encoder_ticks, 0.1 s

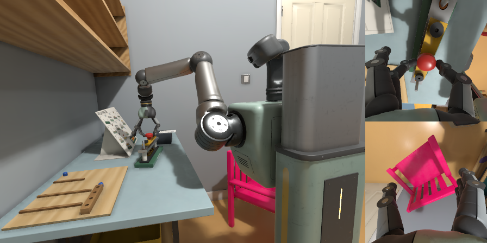R joints -18 141 18 97 -74 46 30, 485 -430 134, 0 0 -100, 0 100 0, 126, tips 0 -75 145, 23 74 147, 0 74 147, -23 74 147. L joints 142 -14 117 99 69 47 -90, 481 421 134, 0 0 -100, -13 -99 0, 37, tips 0 29 145, 23 -78 145, 0 -26 147, -23 -88 141. Torso joints 446. Base. Camera -491 492 338, 95 -26 -15, -27 -96 -6
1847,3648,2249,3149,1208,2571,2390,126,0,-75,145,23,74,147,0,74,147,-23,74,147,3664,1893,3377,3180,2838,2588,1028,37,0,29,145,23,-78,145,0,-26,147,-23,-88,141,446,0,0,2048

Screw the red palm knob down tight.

1847,3648,2249,3149,1208,2571,2390,126,0,-75,145,23,74,147,0,74,147,-23,74,147,3666,1894,3377,3182,2837,2585,1032,22,0,27,145,23,-78,145,0,-23,147,-23,-89,141,446,0,0,2048
